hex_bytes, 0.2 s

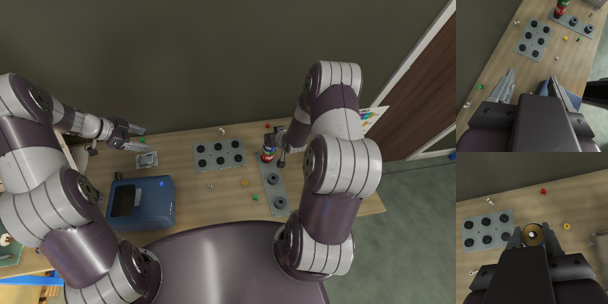R 180 727 528, -11 76 64, 99 1 16, 42. L -295 628 445, 59 76 27, 41 0 -91, 69. Base. Camera 905, 0 85 53, 100 0 0

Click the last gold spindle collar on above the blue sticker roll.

8008008008008008006E2800800800800800800443800800800
